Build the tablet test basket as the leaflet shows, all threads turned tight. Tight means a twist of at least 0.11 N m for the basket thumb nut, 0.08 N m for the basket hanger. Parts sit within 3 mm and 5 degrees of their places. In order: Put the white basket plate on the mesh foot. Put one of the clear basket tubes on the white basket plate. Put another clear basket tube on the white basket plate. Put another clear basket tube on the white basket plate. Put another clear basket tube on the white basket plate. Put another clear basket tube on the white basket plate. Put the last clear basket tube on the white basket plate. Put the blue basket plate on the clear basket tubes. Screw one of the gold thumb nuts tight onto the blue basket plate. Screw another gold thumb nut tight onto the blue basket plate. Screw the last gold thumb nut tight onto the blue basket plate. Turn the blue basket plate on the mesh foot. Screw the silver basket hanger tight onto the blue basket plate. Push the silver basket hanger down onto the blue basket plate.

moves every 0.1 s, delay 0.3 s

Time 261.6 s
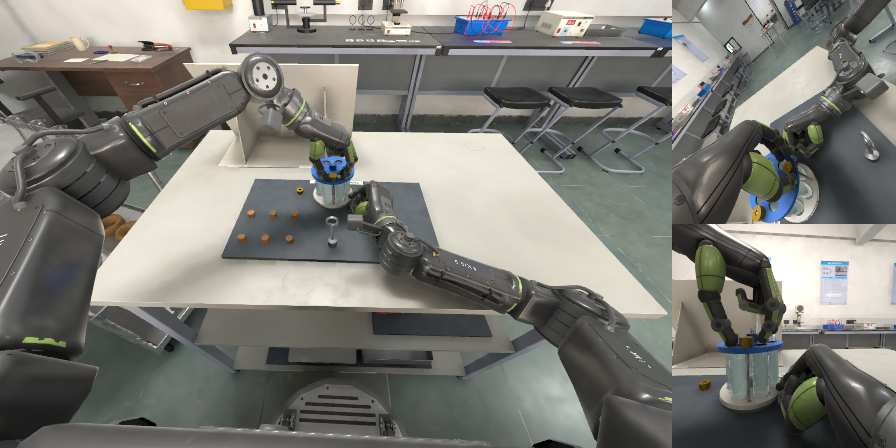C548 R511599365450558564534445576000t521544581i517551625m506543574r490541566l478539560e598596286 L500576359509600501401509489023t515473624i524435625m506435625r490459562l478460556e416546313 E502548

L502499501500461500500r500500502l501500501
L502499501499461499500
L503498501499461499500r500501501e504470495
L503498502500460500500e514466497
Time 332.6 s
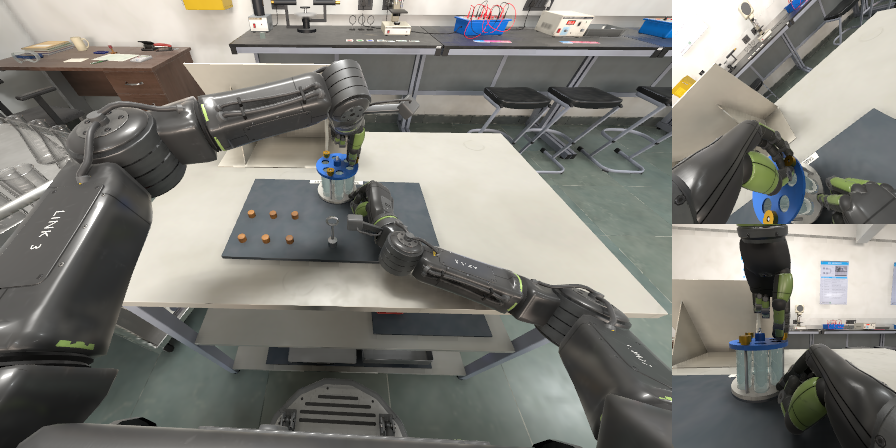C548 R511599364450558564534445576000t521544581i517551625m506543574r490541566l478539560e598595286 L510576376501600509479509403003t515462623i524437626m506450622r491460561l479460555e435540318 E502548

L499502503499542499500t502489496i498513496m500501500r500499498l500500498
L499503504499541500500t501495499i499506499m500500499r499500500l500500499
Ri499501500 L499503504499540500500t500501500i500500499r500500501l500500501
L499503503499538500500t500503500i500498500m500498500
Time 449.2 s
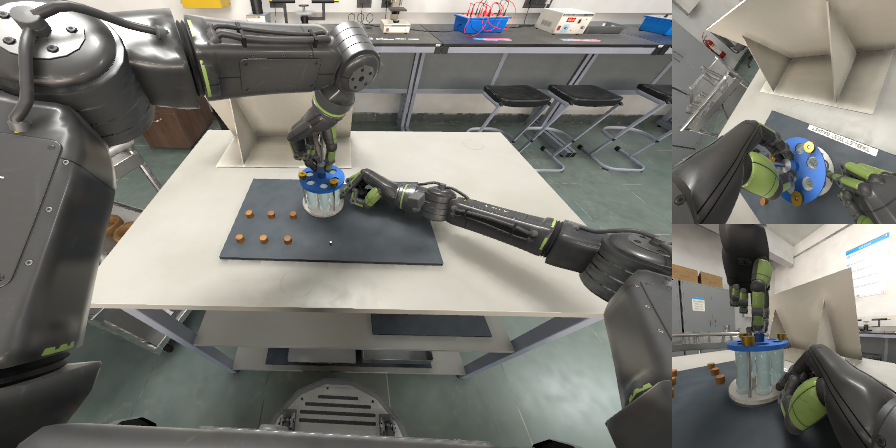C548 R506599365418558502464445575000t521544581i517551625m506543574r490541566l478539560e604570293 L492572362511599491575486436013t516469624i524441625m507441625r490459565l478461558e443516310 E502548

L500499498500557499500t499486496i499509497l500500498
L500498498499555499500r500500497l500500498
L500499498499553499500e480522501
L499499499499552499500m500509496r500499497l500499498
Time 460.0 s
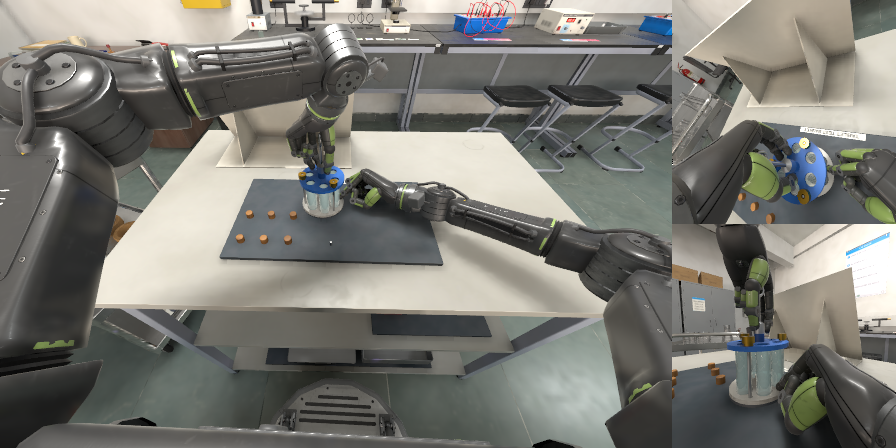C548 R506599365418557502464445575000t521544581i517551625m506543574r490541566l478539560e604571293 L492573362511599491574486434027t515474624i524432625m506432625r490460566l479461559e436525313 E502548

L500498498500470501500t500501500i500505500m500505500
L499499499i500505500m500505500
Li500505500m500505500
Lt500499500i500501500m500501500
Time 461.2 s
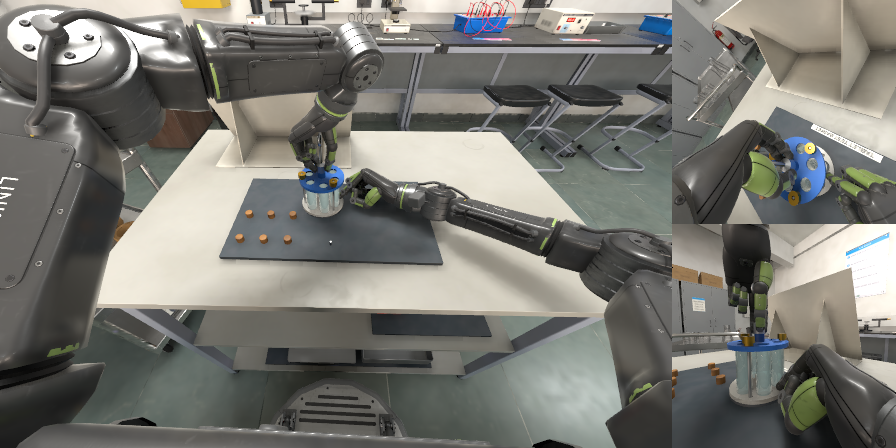C548 R506599365418557502464445575000t521544581i517552626m506543574r490541566l478539560e604570293 L492572362511599492582487444011t517468624i524441625m506441625r490460562l479461556e445518311 E502548

hold
Ri500498499 L499498499500507500500i498508497r500499498l500499498
Ri500498499 L499499500500528500500e480498497
L500499499500547499500
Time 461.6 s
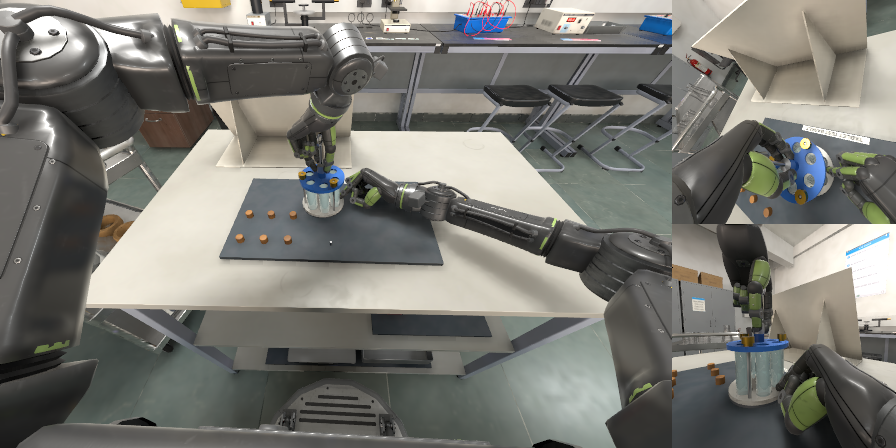C548 R506599365418557502464445575000t521544581i517550625m506543574r490541566l478539560e604570293 L492572362510599490572486432011t516468624i524442625m506441625r491460559l479460553e439517310 E502548

L500498499500555499500t498486496r499499499l500499499
L499498499500549499500e466512496
Ri500499499 L499498499500529499500
Lm500508496r500499499
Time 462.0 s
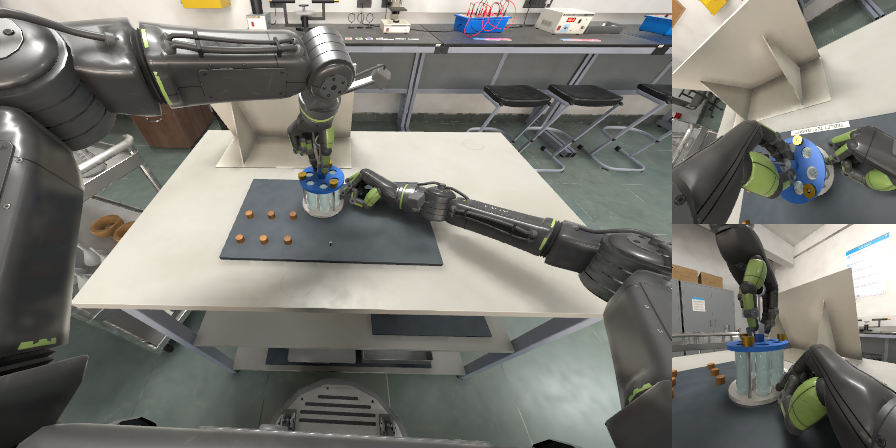C548 R506599365418557502464445575000t521544581i517550625m506543574r490541566l478539560e604571293 L492573362504599487533486406011t516468624i524442625m506441625r491459558l479459552e432517309 E502548

L499498499500501500500
Ri500499499
Ri499500499 L499498499500506500500
L499499499499527500500t497487495r500499499
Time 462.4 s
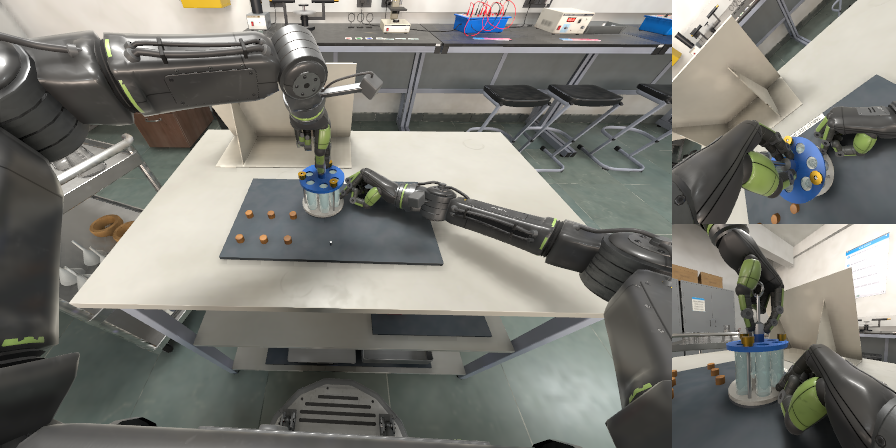C548 R506599365418557502464445575000t521544581i517550625m506543574r490541566l478539560e604570293 L492572362500599486497486401011t516467624i524442625m506441625r490458556l478459551e423520308 E502548

L499499499499546499500
L499499499499552499500e484522502
L498498499500548499500
Ri499500499 L498498499500530499500
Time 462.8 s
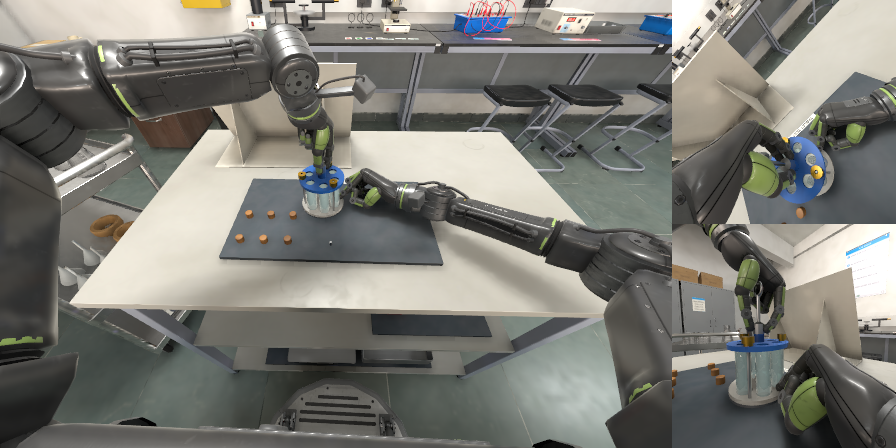C548 R506599365418557502464445575000t521544581i517550625m506543574r490541566l478539560e604570293 L492572362495599487471486405011t515467624i524442625m506440625r490458556l478459551e420522308 E502548

L498498499500511500500
L498498499499502500500
Ri499500499
Ri499500499
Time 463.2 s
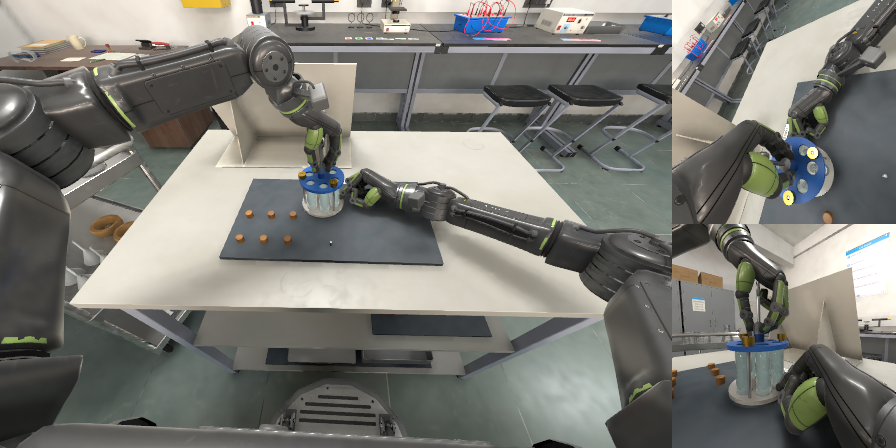C548 R506599364418557502464445575000t521544581i517550625m506543574r490541566l478539560e604570293 L492573361490599492425487435011t514467624i524442625m506440625r490457556l478459551e416531309 E502548

Ri499500499 L498498500500503500500
Ri499501500 L498498499499520500500e505514506
L498498499499539501500
L498499499499550500500
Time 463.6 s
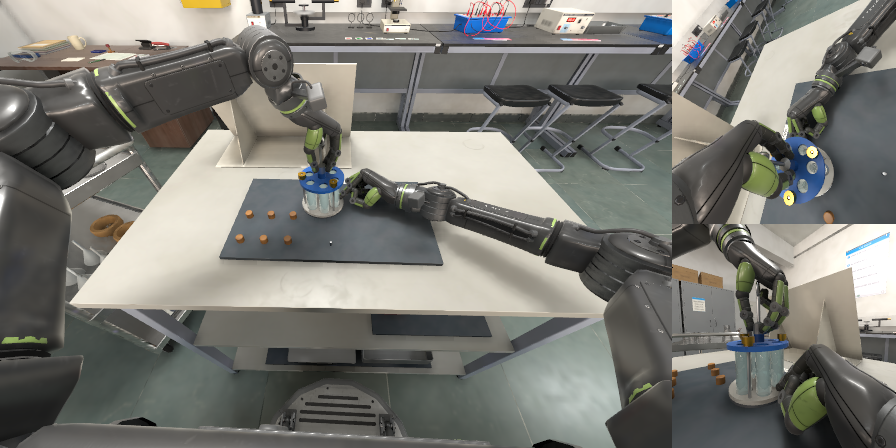C548 R506599364418557502464445575000t521544581i517550625m506543574r490541566l478539560e604570293 L492573361490599492424487437011t514467624i524442625m506440625r490457556l478459551e416531309 E502548

L498499499499553500500
L498499499499538500500
L499499499499517500500
hold
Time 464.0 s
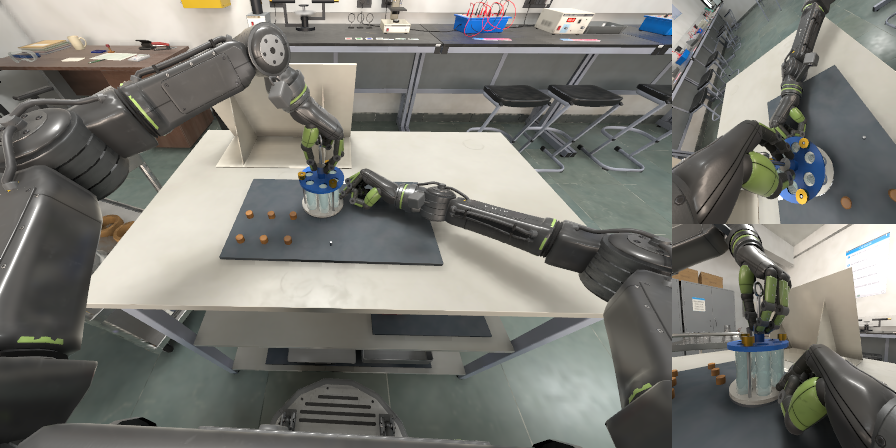C548 R506599364418557502464445575000t521544581i517551625m506543574r490541566l478539560e604571293 L492573362486599499402486488011t514467624i524441625m506440625r490457556l478459551e420538312 E502548

hold
Lt499489497i498507498m500508497
Lt499495499i499503499m500503499
Lt500501500i500499500m500499500
Lt500503500i500498500m500497500
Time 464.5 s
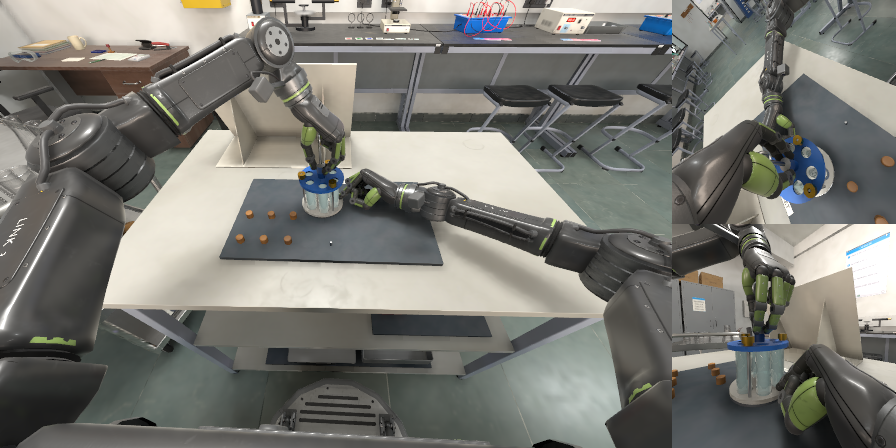C548 R506599364418557502464445575000t521544581i517551625m506543574r490541566l478539560e604571293 L492573362487599502402487513012t515467624i524441625m506440625r490457556l478459551e426540315 E502548

Lt500505500i500496500m500495500
Lt500508500i500491500m500492500r500500503l500500502
L500499499t500505500i499492500m500492500r500501503l500501503
L500499499m501496500r500502507l501502506
Li499499500r500501504
Ll500500503
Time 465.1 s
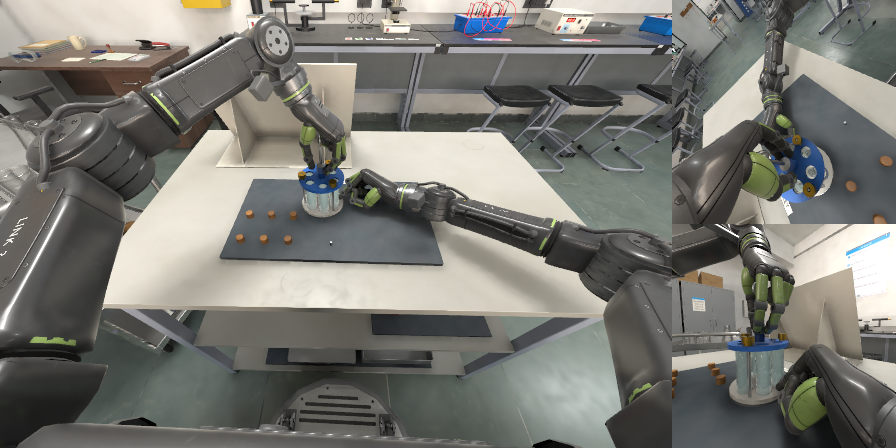C548 R506599365418558502464445575000t521544581i517551625m506543574r490541566l478539560e604571293 L492572362486599501402486513022t515473624i524436625m506435625r490457556l478459551e426540315 E502548

Lr500500502l500500502
hold
Lr500500502
Lr500500502l500500501
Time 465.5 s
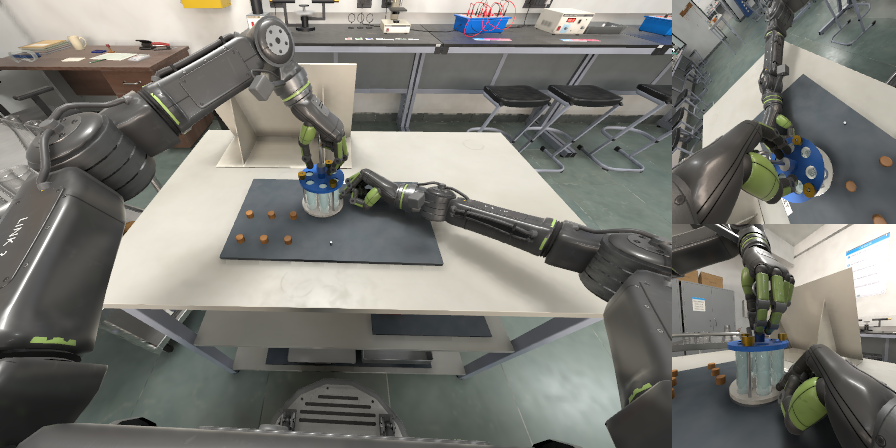C548 R506599365418558502464445575000t521544581i517551625m506543574r490541566l478539560e604571293 L492572362486599501402486513029t515475624i523431625m507431625r490459562l478460557e427540315 E502548

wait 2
R501500500 Lr500501501
R501493500
R502490500
R502491499i499502500
R508494502i500501500
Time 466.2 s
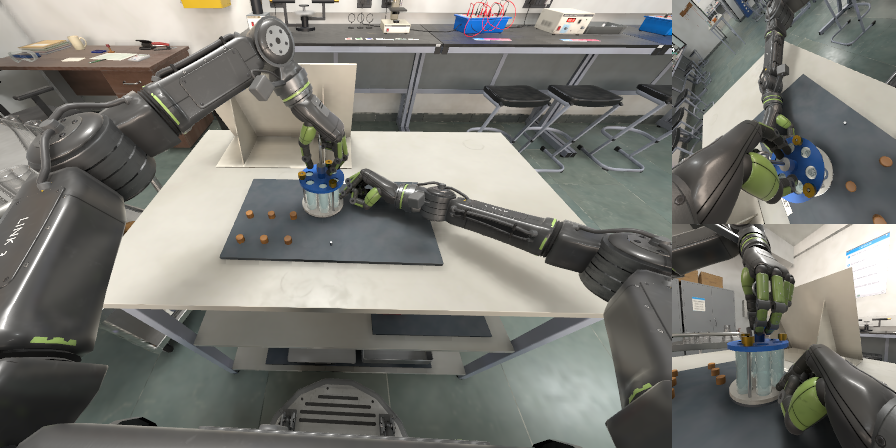C548 R506599365418558502463446575000t521544581i517550625m506543574r490541566l478539560e605570293 L492572362486599501402486513029t515475624i523431625m507431625r490459565l478461559e427540315 E502548

R514493507i500501500
R513495507i500501500
Ri500501500
R500499500i500501500
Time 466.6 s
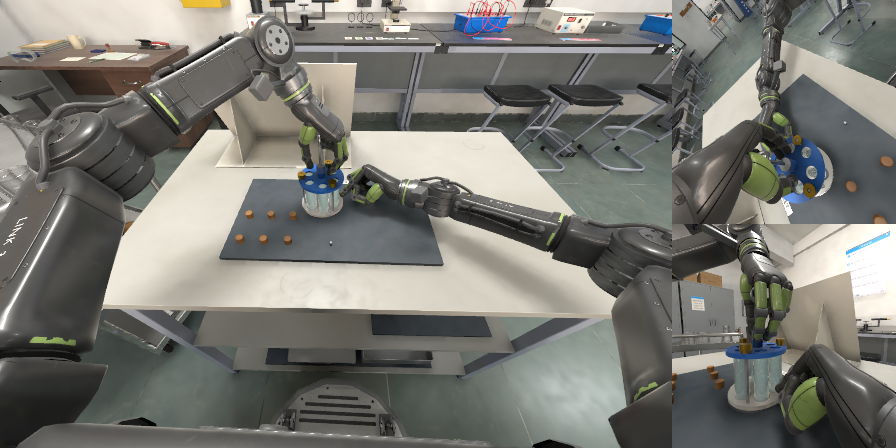C548 R508596365419558502463446576000t521544580i517547624m506543574r490541566l478539560e606567292 L492572361486599501402486513029t515475624i523431625m507431625r490460566l478461559e426540314 E502548

Ri500501500
Ri500501500
R495500498
R490503497i500501500
R486504497
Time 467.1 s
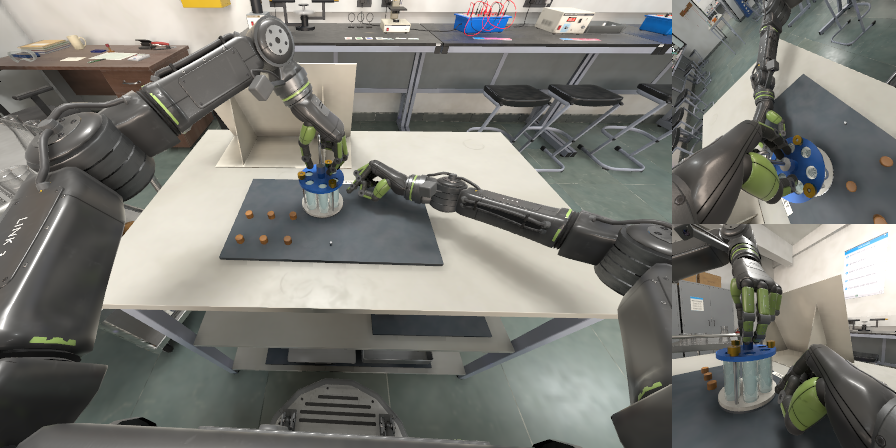C548 R511595367419558502463446576000t521544580i518546624m506543574r490541566l478539560e606566292 L492572361486599501402486513029t515475624i523431625m507431625r490460566l478461559e426540314 E502548

R486504497
R490504497i500501500
R494505498
R498506498
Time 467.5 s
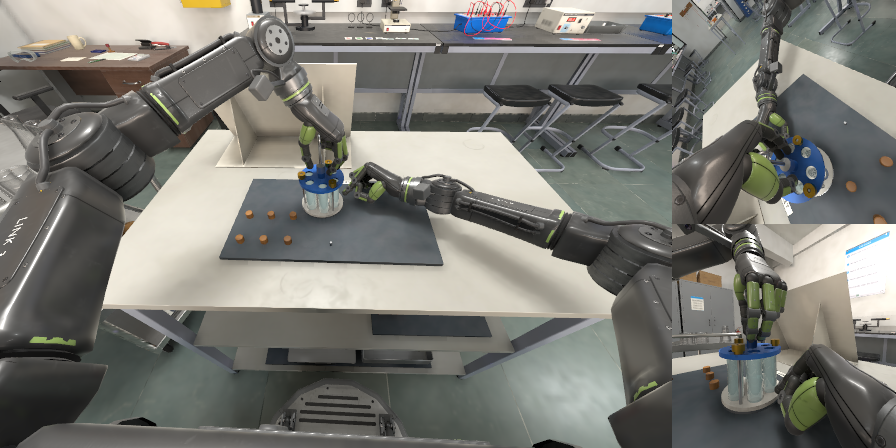C548 R508596367419558502463446576000t521544580i518545624m506543574r490541566l478539560e605567293 L492572361486599501402486513029t515475624i523431625m507431625r490460566l478461559e426540314 E502548

R499507499i499503501
Ri499504501
R499505499i499503501
Ri499503501
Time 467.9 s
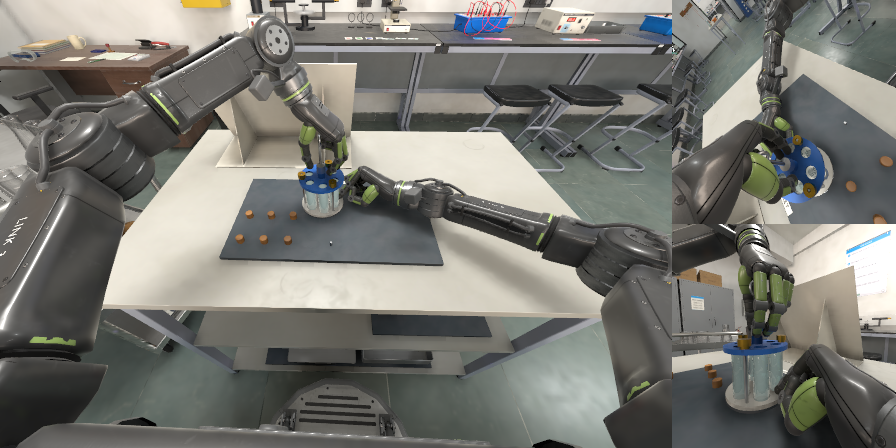C548 R505599366419558502463446576000t521544580i518545623m506543574r490541566l478539560e603569294 L492572361486599501402486513029t515475624i523431625m507431625r490460566l478461559e426540314 E502548

Ri499503501 L499500500
Ri499503501
Ri499504501
hold
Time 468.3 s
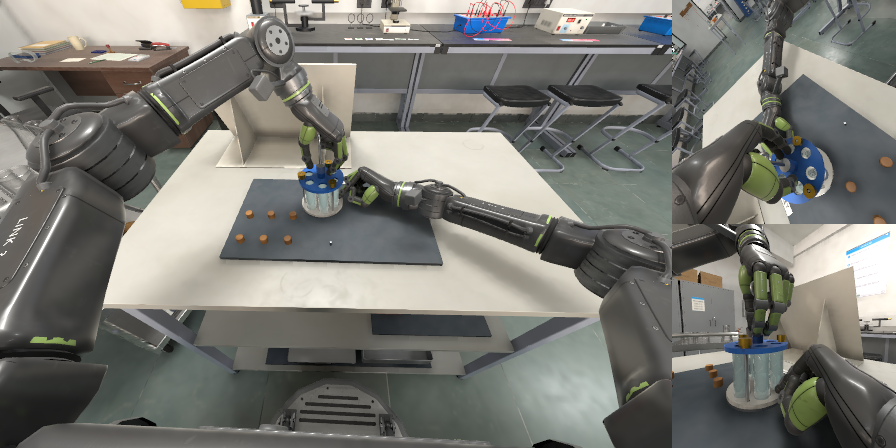C548 R505599366418558502463445575000t521544580i518546624m506543574r490541566l478539560e603570294 L492572362486599501402486513029t515475624i523431625m507431625r490460566l478461559e426540315 E502548

L500499500
L500499501500499500500
Ri499505501 L500499501500482500500
L500499501501461500500e476492492
Ri498505502 L499499500501449500500
Ri498506502 L498499500500448500500
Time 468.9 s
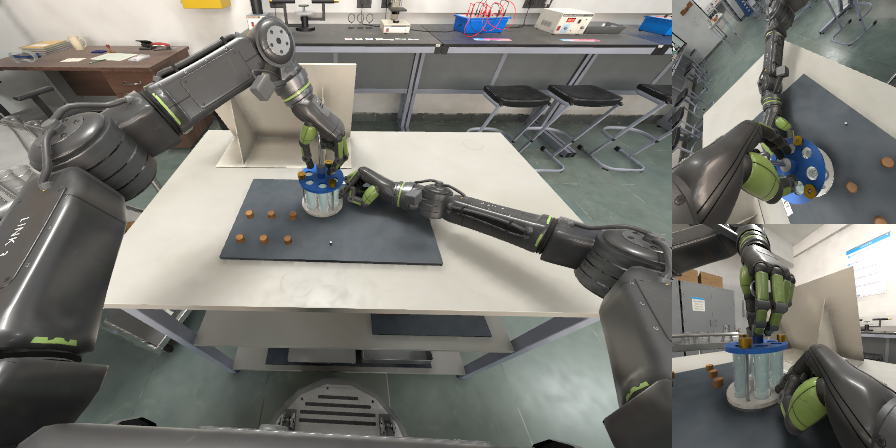C548 R505599366418558502463445575000t521544580i518546624m506543574r490541566l478539560e603570294 L492572362486599501401486510029t515475624i523431625m507431625r490460566l478461559e427540315 E502548

L499499500500448500500e489481491
L499499500500448500500
L500499500500448500500e508476496
L500499501500447500500
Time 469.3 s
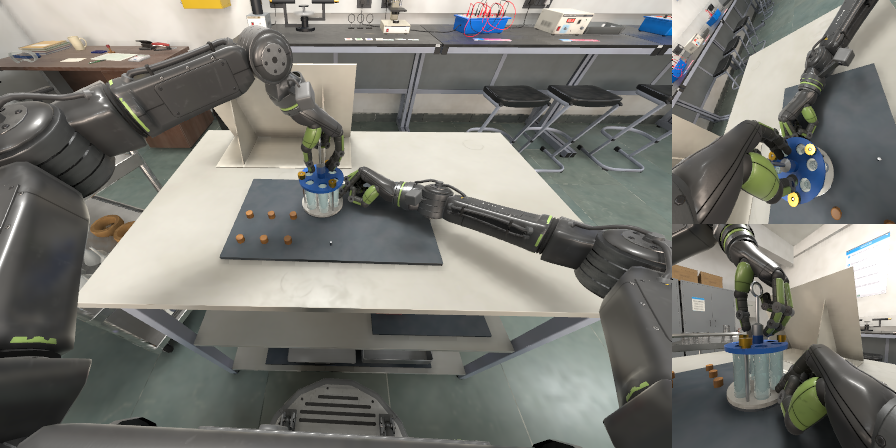C548 R505599366418558502463445575000t521544581i517547624m506543574r490541566l478539560e603570294 L492573362488599492420485442029t515475624i523431625m507431625r490460566l478461559e418536311 E502548

L499499500500446500500
L498499500500445500500e529482502
Ri498505501 L498499500500445500500
L499499500500445500500
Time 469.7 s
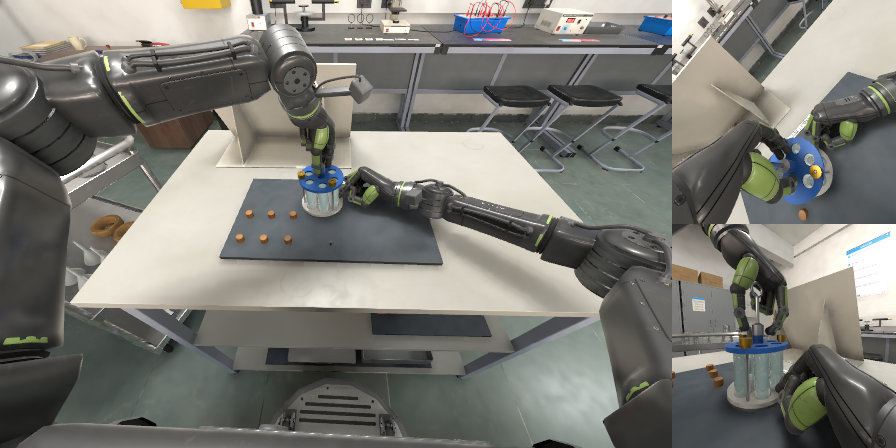C548 R505599366418558502463445575000t521544581i517548624m506543574r490541566l478539560e603570294 L492572362497599486484486402029t515475624i523431625m507431625r490460566l478461559e420526310 E502548

Ri499504501 L499500499500446500500e540495504
Ri498508502 L498500499500446501500i500501500m500501500
Ri498509503 L498499499500446501500t500496500i500505500m500505500
L498500498500446500500e539505502
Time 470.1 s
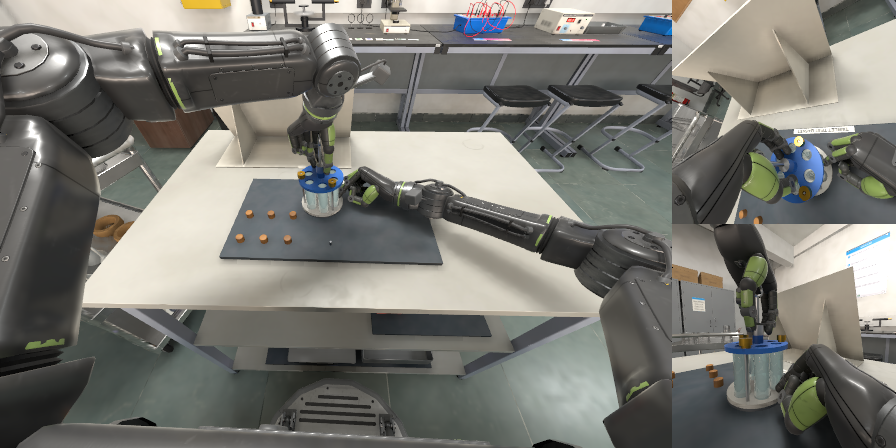C548 R505599366418557502463445575000t521544581i517548624m506543574r490541566l478539560e603570294 L492572362509599489560486421029t515475624i523431625m507431625r490460566l478461559e433521311 E502548

R498505501i499502501 L498500499500460500500i500505500m500505500e530500499
L499499499500482500500t500497500i500500499m500499500
Ri499500500 L499499499500496500500t500497501i500500499
hold
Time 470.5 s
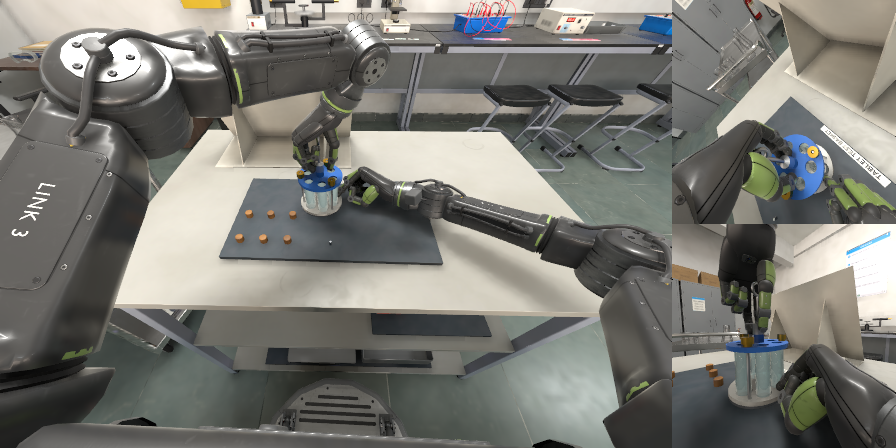C548 R504599366418558502463445575000t521544581i517551626m506543574r490541566l478539560e603570294 L492572362514599498598486486022t515472624i524434626m507435625r490460566l478461559e450521312 E502548

Ri499500500 Lt500496500i500499500
Lt500494499
hold
Ri500499500 Lt500496500i500499500
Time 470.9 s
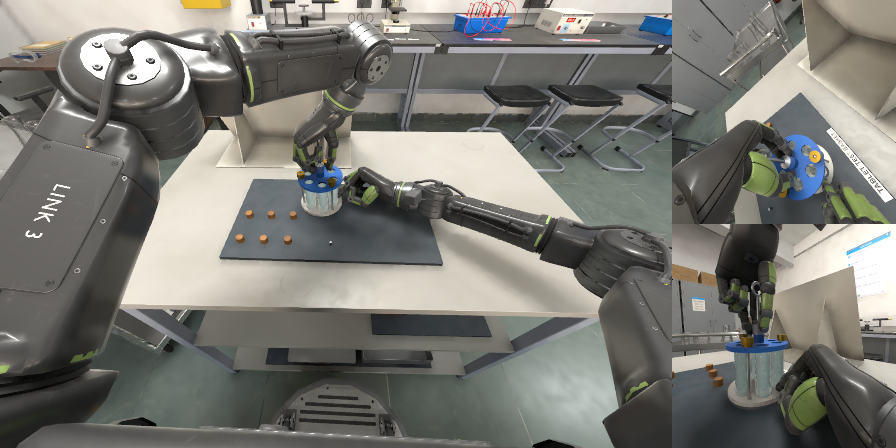C548 R505599366418558502463445575000t521544581i517550625m506543574r490541566l478539560e603570294 L492572362514599499599486494020t515469625i524434625m507433625r490460566l478461559e454521312 E502548

Lt500499500
Ri500498499 Lt501496499i499502500m499503499r500500499
Lt501490496i499506499m499506498r500500497l501500498
Lt502485494i499508498m499508497
L498499500500505500500m500506498r500500497l501499497
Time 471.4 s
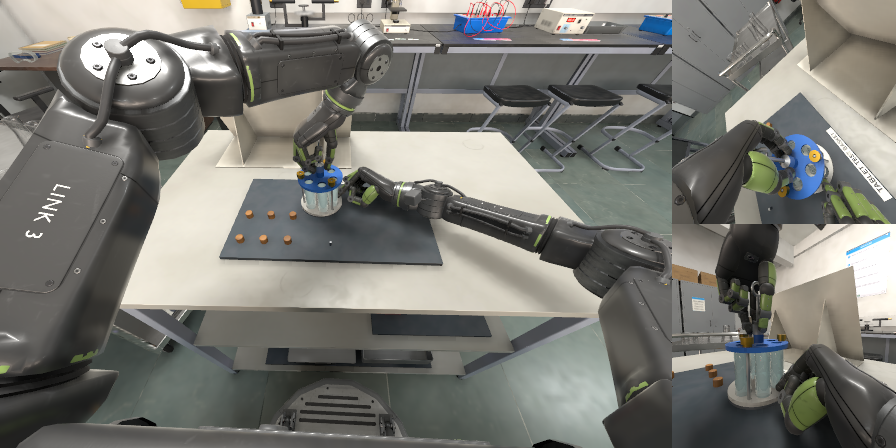C548 R504599366418558502463445575000t521544581i517550625m506543574r490541566l478539560e603570294 L492572362514599499599486494016t515464624i524432625m507433625r490460566l478461559e454521312 E502548

Ri500497499 L496498501500525500500i499508498r500500497
L494498503500546499500r500500497l500500498e466488496
L495498502500555499500t500487495r500500497l500500498e458490495
L497498501501551499500t498487495r500500497l500500498e462494495
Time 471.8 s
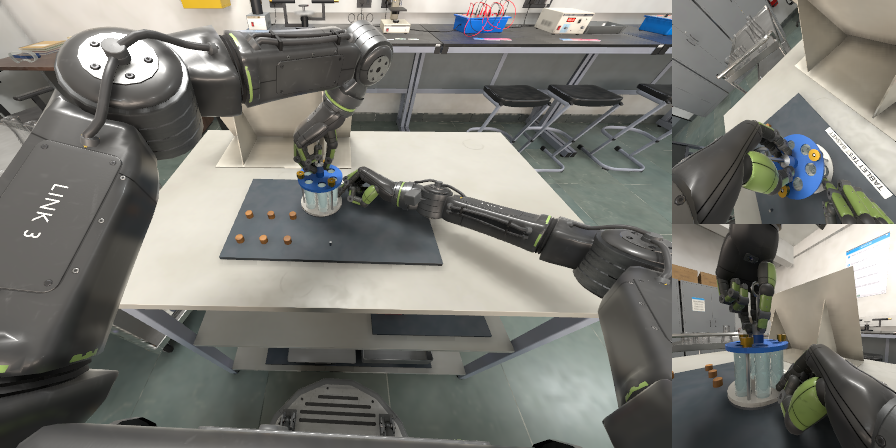C548 R504599366418557502464445575000t521544581i517550625m506543574r490541566l478539560e602570294 L492573362513599498598486487011t515462623i524434625m506437624r490460563l479460556e453521312 E502548

Ri500495498 L499497500501532499500
Lt494488495r500499498l500499498
Ri501494498 L501498499
Ri501493498 L501498499500500500500
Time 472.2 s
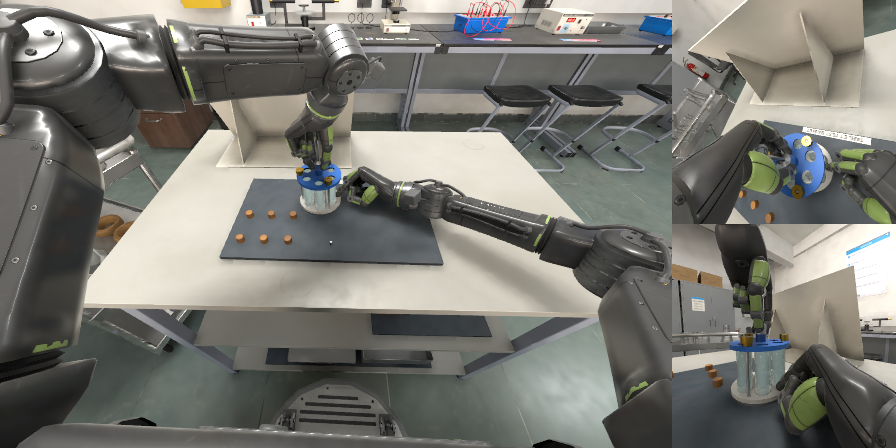C548 R504599366418558502464445575000t521544581i517551625m506543574r490541566l478539560e603570294 L491572363509599490565486425010t520461623i524433625m505439624r491460559l479460554e438517310 E502548

Lt498489496i499510497r499499499l500499498
Lt500492497i499507498m500502499l500499499
Ri501492496 Lt501498500i500502500m500501500r501500500l500500501
Ri501491496 Lt501501500i500499500m500499500r501501501l500501501
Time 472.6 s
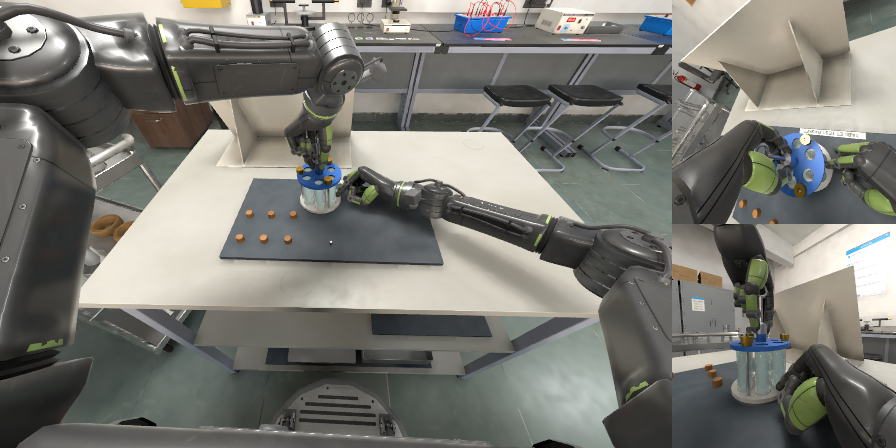C548 R504599366418558502464445575000t521544581i517551625m506543574r490541566l478539560e603570294 L491572363508599489562486423010t514461623i524432625m506438624r491459558l479459552e436517309 E502548

Lt501504500i500497500m500496500
Lt500507500i500495500m500494500
Ri502489496 Lt500512501i500494500m500492501r499500503l501501503
Ri502488495 Lt500511501i500497500m501492501r499501504l500501503
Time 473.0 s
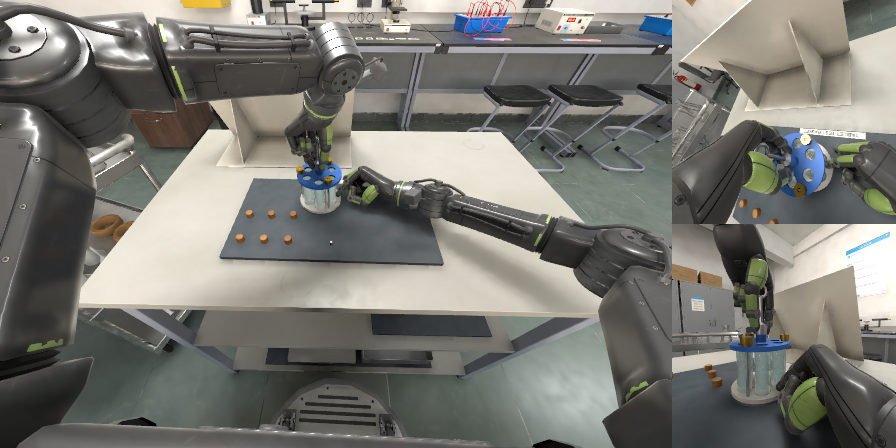C548 R505599366418558502464445575000t521544581i517550625m506543574r490541566l478539560e603570294 L491572363509599489562486423013t515462623i524431626m506437624r491459558l478459552e436517309 E502548

Ri502487495 Li500503500m501496501
Ri502486494 Lt500504501m501500501r500500502l500500502
Lm500502500r500500502
Ri502488495 Lr500500502l500500502
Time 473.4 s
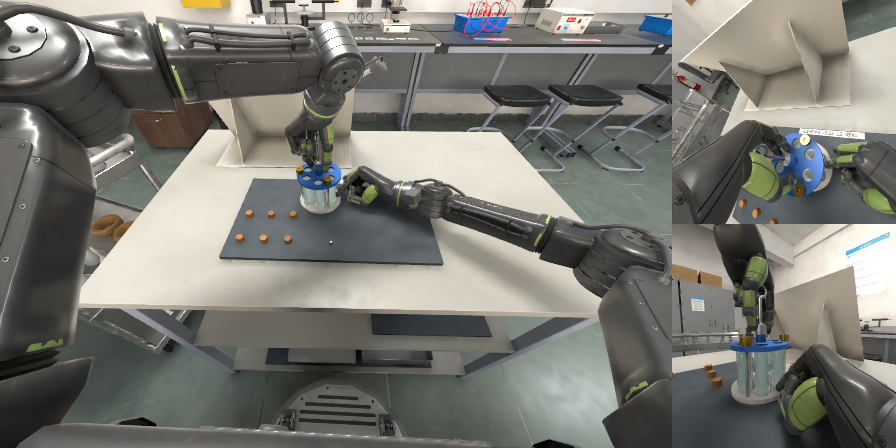C548 R504599366418558502464445575000t521544581i517550625m506543574r490541566l478539560e603570294 L491572363509599489562486423031t515474624i524425626m506428625r490460561l478460555e436517309 E502548

Ri502488495 Lr500500502l500500502
Lr500500502
Ri502487494 Ll501500501
Lr500500502l501500501
L499499500r500499501
Ri502488495 L499499502500499500500l500501501
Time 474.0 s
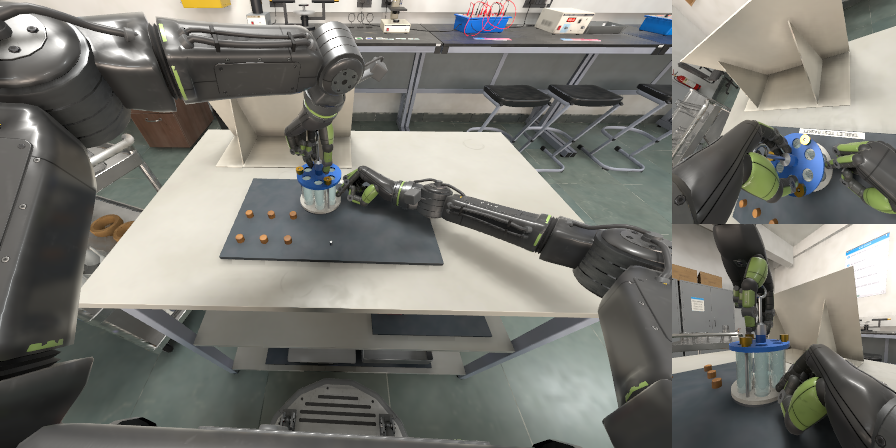C548 R504598366418558503464445575000t521544581i517549625m506543574r490541566l478539560e603570294 L491572363509599489562486423031t514476625i524429626m506430625r490460564l478460558e436517309 E502548

L498499503500497500500
L498499504500496500500
Ri502487494 L497499504500497500500t501494500i500506500m500505500
L498500502500498500500
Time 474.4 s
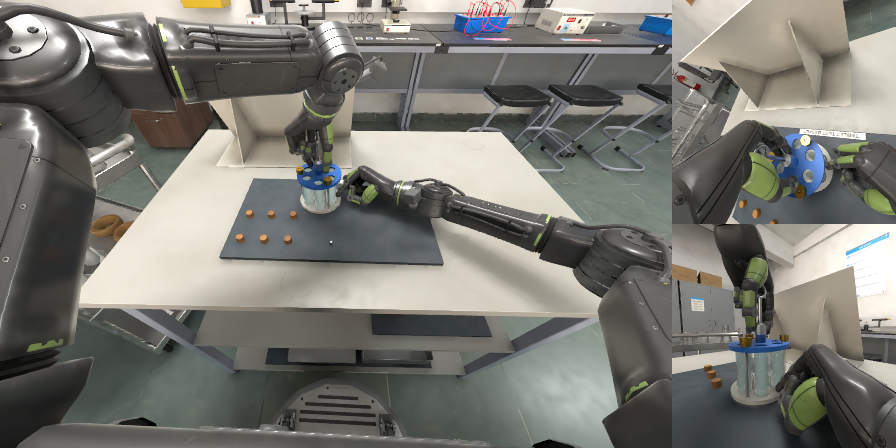C548 R504598367418558503464445575000t521544581i517548625m506543574r490541566l478539560e603570294 L491572363509599489562486423031t514476625i524430626m506430625r490460566l479460559e436517309 E502548

Ri501487494 Lt500494500i500506500m500505500
Ri498489494 Lt500495500i500506500m500505500
Lt500500499i500506500m500505500
Ri501491495 Li500506500m500505500
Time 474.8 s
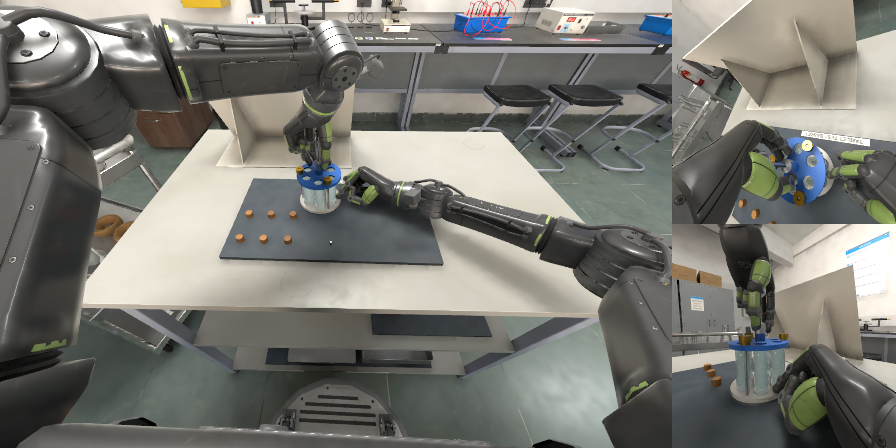C548 R505599366418558502464446576000t521544581i523543623m506543574r490541566l478539560e603570294 L490572365509599489566486426023t515472625i524434626m506433625r490460566l478461559e437518310 E502548

Ri502492496 Li500506500m500505500
Li499501499m500505500
Lm500505500
L500499499t501494499i499505498m500502499
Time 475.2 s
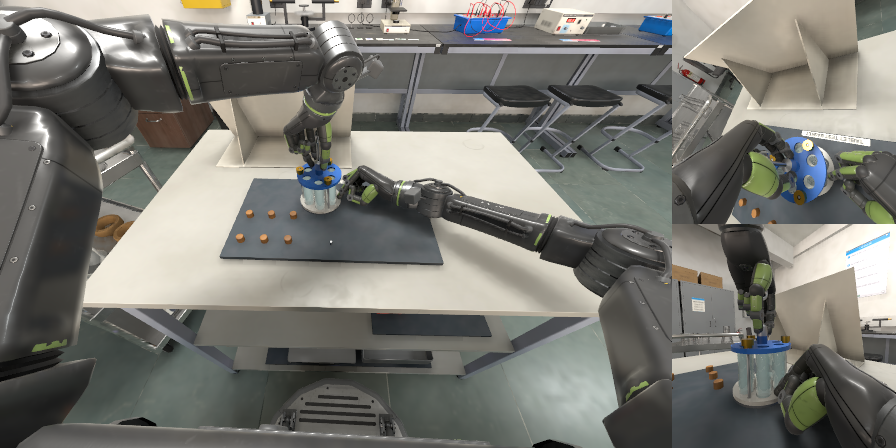C548 R504598366418557502464445575000t521544581i519540621m506543574r490541566l478539560e603570295 L490572365509599490566486426016t515471624i524440626m506439625r490460566l478461559e438518310 E502548

Ri501495498 Lt501485497i499510498m500505497r500500497l500500498
Lt502481495i498512497m499507496l501500497
Ri501495497 Lr500500497
Ri500497498 Li498512496m499509496r500500497l501499497
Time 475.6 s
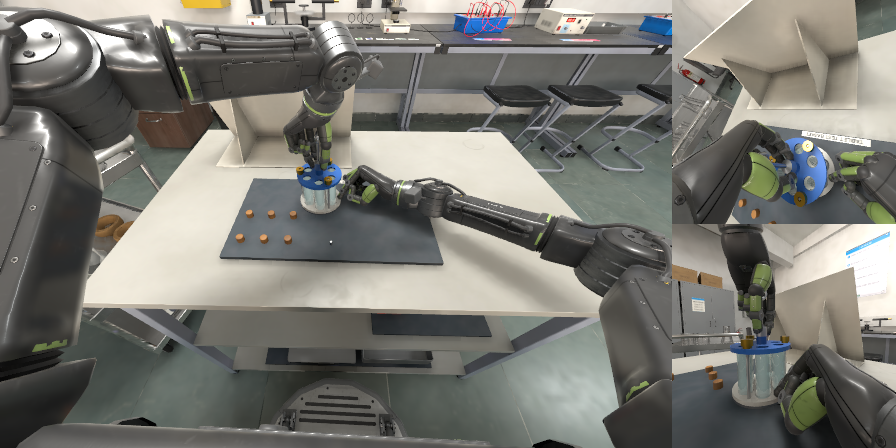C548 R504598366418557502464445575000t521544580i519540621m506543574r490541566l478539560e603570295 L490572365509599490566486426015t515472624i524442625m506442626r490460566l478461559e438518310 E502548

Ri500498498 Li498512496r500500497
Ri500499499 Lt501482494m500508496r500500497l500499498
Lr500500497l500500498
L500499499500503500500
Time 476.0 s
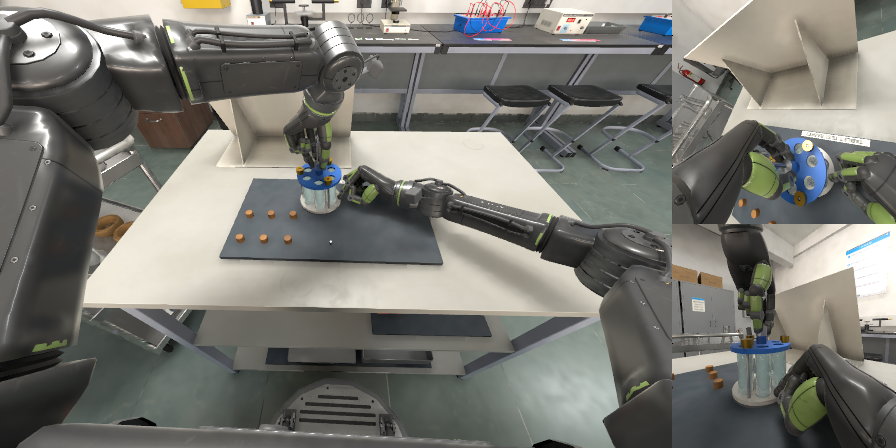C548 R504598366418557502464445575000t521544581i519540621m506543574r490541566l478539560e603570295 L490572365509599490566486426012t515470624i524443626m506443625r490460562l479461556e438518310 E502548

Ri500498499 L500499499500512500500r500499498l500499498
L501499499500521499500t502481494l500499498
Ri500497499 L501499499500525499500t502479493i497514495m500509496r499499498
L500499499500524500500t501477492i496515494m500510495r499499499l500499499
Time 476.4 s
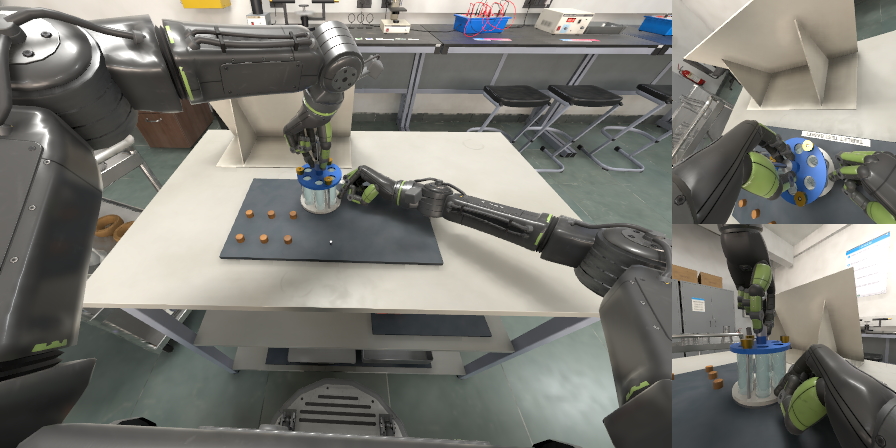C548 R504598366418557502464445575000t521544581i519541621m506543574r490541566l478539560e603570295 L490572365509599490565486425011t515470624i525443626m506443625r490460559l479460553e437518310 E502548

L500499499500514500500t499476491i495516494m500511495
Li495516493r500498499
Ri500498499 Lt497476491
Ri500499499
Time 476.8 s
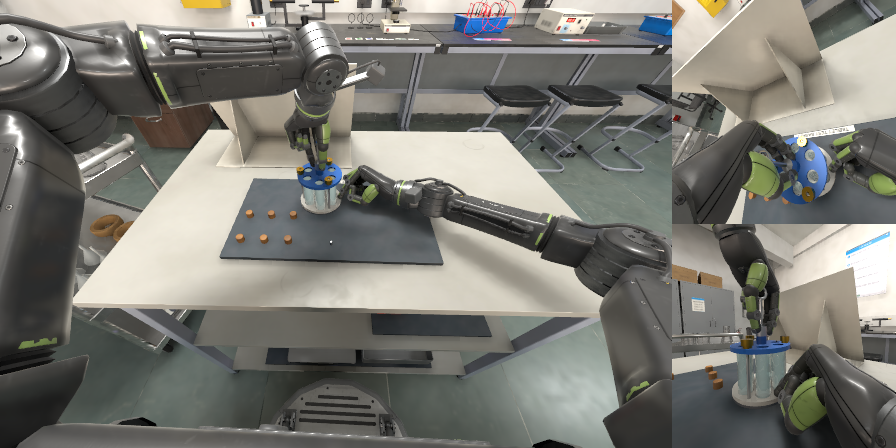C548 R505598366418557502464445576000t521544581i519540621m506543574r490541566l478539560e603570294 L490572365505599488537487408010t518469624i526443626m506444625r490459557l478459551e430519310 E502548

L501499499500502499500
L501499499499510499500
Ri499499500 L501499499499517499500t496477491m500510495e489501498
L501499499500521499500
L501499498500520499500
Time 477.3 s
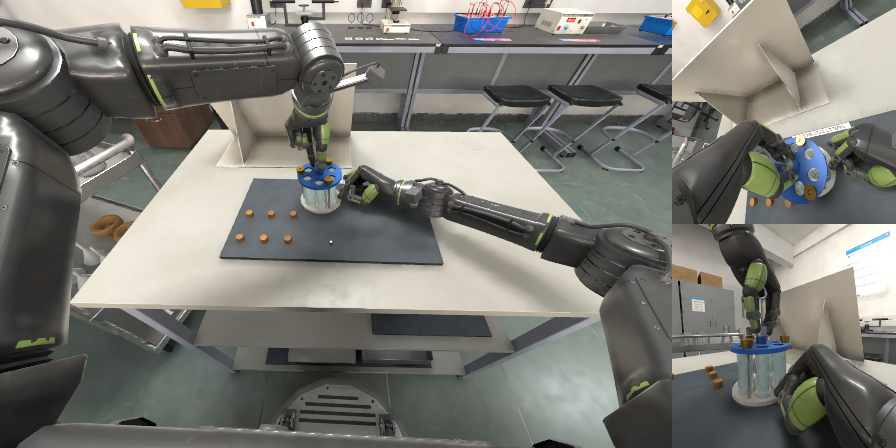C548 R505598366418557502464445576000t521544581i519540621m506543574r490541566l478539560e603570294 L490572365504599488533487406010t519469624i525443626m506444625r490457556l478458551e429519309 E502548

Ri500499499 L501499498500512499500t494477491m499509495
hold
Ri499500500
Ri499501500
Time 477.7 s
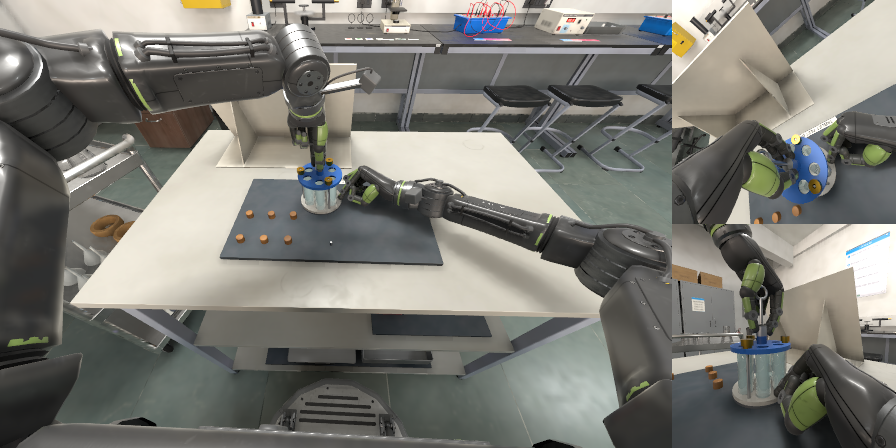C548 R505598366418557502464445575000t521544580i519540621m506543574r490541566l478539560e603570294 L490572365500599487507487401010t519468624i525442626m506444625r490457556l478458551e424521309 E502548

Lt498484495i497513496m500506497
Lt499495499i499504499m500502499
Lt500501500i500499500m500499500
L500499499499500500500t500503500i500497500m500496500
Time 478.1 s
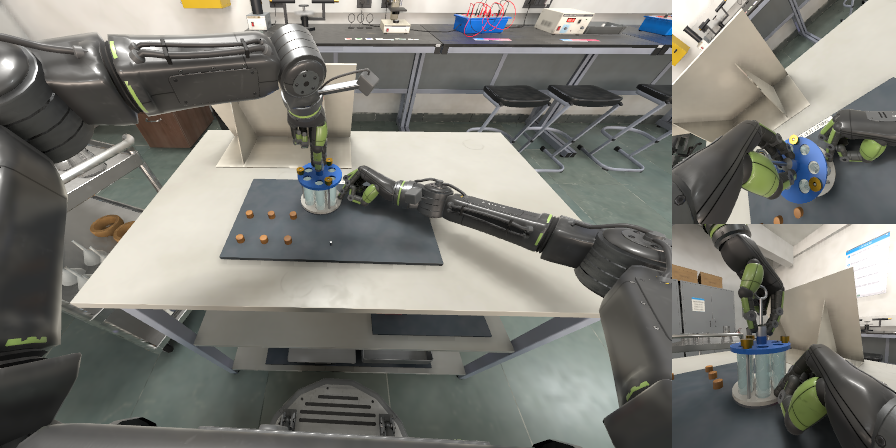C548 R505598366418557502464445575000t521544581i519540621m506543574r490541566l478539560e603570294 L490572365500599487503487401009t516468624i525442626m505445625r490457556l478458551e424521309 E502548

Ri499500500 Lt500505500i500494499m500493500
Ri499499500 Lt500510500i499487499m501486500r500500503l500500503
Lt499505500i498490499m501486500r500501504l501502505
Ri500498499 Li499496499m501493500r500504505l500501503
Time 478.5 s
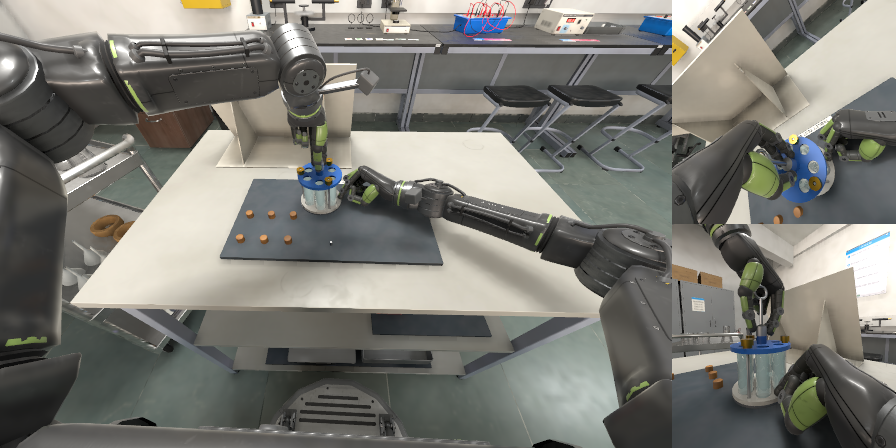C548 R505598366418557502464445575000t521544581i518541621m506543574r490541566l478539560e603570294 L490572365500599487503487401015t516470624i526439627m505442625r490457556l478458551e424521309 E502548

Lm501500500r500502505l501502504
Li500502500r500500504l500501504
Lr500499503l501501503
Ri500498499 Lr500500502l500500502
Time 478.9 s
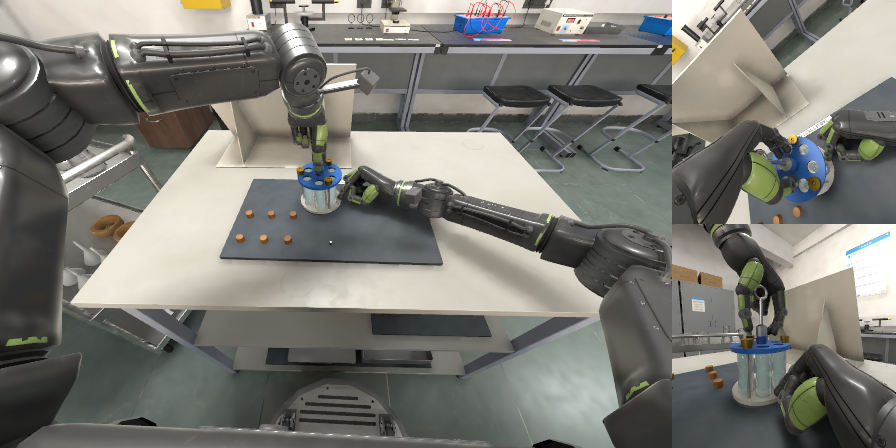C548 R505598366418557502464445575000t521544581i518541621m506543574r490541566l478539560e603570295 L490572365500599486503486401032t515476624i524429625m506429625r490460561l478460555e424521309 E502548

hold
Lr500501501l500500501
Ri500497499 Lr500500501
Lr500500501
hold
L499499500500496500500
R499506499i500498499 L499500500500481500500
L500500500500466500500t500496500i500506500m500504500
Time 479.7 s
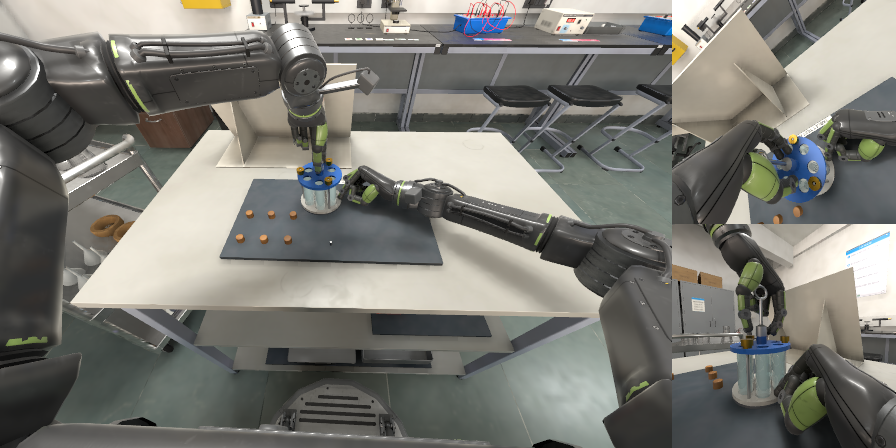C548 R505598366418557502464445575000t521544581i519540621m506543574r490541566l478539560e603570295 L490572365500599486503486401030t515476624i524431626m506431625r490460566l478461560e424521309 E502548

R500505499i500499499 L501499500500459500500e530491503
L500499500500462500500t500496500i500506500m500504500
Ri499500500 L499499499500477501500t500496500i500506500m500504500
Li500506500m500504500
